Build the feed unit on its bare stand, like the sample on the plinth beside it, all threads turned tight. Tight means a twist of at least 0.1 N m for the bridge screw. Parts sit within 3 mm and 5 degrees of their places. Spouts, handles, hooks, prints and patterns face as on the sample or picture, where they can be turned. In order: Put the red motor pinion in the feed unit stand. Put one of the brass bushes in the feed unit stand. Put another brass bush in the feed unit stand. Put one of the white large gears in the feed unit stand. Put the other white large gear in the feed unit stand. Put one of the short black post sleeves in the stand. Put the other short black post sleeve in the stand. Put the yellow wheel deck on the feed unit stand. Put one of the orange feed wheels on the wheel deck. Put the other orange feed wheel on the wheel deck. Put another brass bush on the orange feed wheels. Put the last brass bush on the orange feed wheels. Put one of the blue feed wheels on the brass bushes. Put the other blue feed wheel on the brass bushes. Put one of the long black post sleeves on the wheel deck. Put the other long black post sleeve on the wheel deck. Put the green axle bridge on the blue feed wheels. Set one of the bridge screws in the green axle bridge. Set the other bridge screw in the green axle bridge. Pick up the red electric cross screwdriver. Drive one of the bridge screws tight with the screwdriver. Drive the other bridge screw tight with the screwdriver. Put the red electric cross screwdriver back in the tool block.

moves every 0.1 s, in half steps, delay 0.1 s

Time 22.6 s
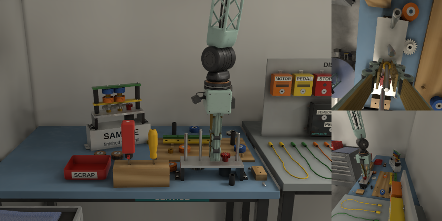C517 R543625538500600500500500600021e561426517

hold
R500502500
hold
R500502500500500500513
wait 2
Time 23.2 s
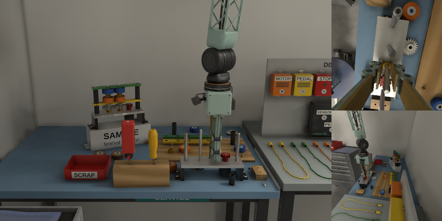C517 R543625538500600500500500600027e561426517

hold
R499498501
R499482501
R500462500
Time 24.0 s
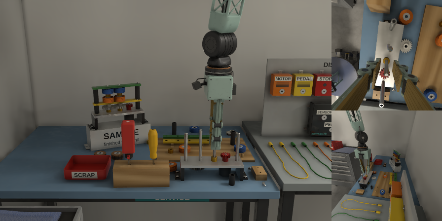C517 R543606538499600501500499600034e568410508

R493402510
R482414522499500499508
R462458547
R443506568
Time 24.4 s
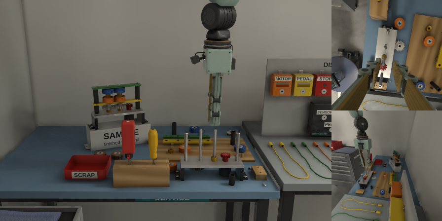C517 R539589543499600501500499600034e574399501

R436540577
R440550573
R443556571
R443562571
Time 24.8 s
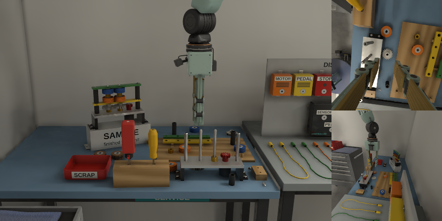C517 R526598558501600499500501600042e566414511

R446566568
R447566566
R447570566
R447570564
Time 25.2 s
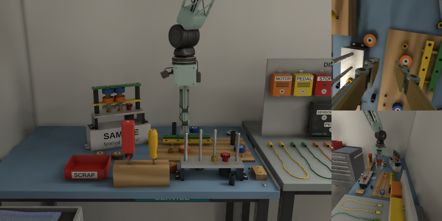C517 R514612573502600498500502600042e559433520

R453568558
R458562551
R469548537
R481534521
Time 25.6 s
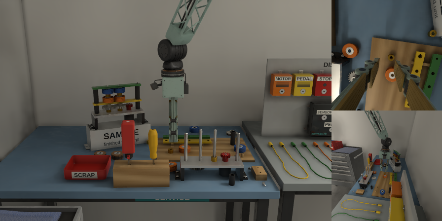C517 R506625583502600498500502600042e554450527

R493518510
hold
hold
hold
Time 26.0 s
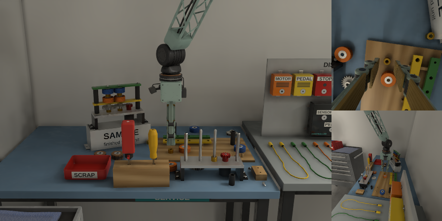C517 R505627585500600500500500600042e553451527

R499514501
R499528501
R500540500
R500540500
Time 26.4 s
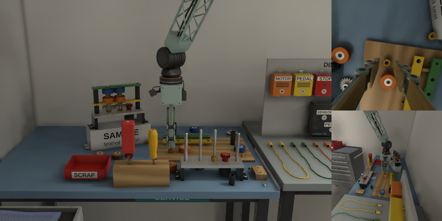C517 R505632585500600500500500600042e552455528

R500534500
R500528500
hold
hold
